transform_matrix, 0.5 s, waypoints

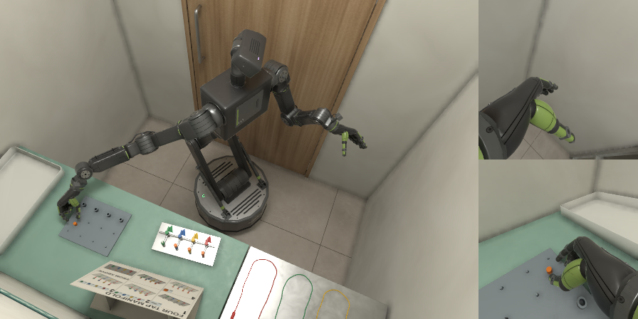R -127 -853 41, 60 -30 -75, -45 -89 0, 18, tips 15 24 124, 15 69 126, 6 44 75, -10 41 66, -21 39 59. L 520 278 184, 82 -30 -49, -29 -95 9, 96, tips 15 12 123, 21 -106 124, 4 -106 125, -13 -107 122, -28 -104 102. Base. Camera 757 -723 1542, -35 36 -86, 68 73 3
right matrix: 0.663 -0.454 0.595 -0.127 -0.340 -0.891 -0.301 -0.853 0.667 -0.003 -0.745 0.041; gripper: 0.018; thumb: 0.015 0.024 0.124; index: 0.015 0.069 0.126; middle: 0.006 0.044 0.075; ring: -0.010 0.041 0.066; little: -0.021 0.039 0.059
left matrix: 0.497 -0.289 0.818 0.520 -0.068 -0.953 -0.295 0.278 0.865 0.090 -0.493 0.184; gripper: 0.096; thumb: 0.015 0.012 0.123; index: 0.021 -0.106 0.124; middle: 0.004 -0.106 0.125; ring: -0.013 -0.107 0.122; little: -0.028 -0.104 0.102
base: 0.000 0.000 0.000

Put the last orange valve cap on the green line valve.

right matrix: 0.662 -0.454 0.597 -0.115 -0.332 -0.891 -0.309 -0.856 0.672 0.006 -0.741 0.029; gripper: 0.008; thumb: 0.015 0.029 0.123; index: 0.015 0.063 0.124; middle: 0.006 0.043 0.074; ring: -0.010 0.041 0.065
left matrix: 0.497 -0.289 0.818 0.520 -0.068 -0.953 -0.295 0.278 0.865 0.091 -0.494 0.184
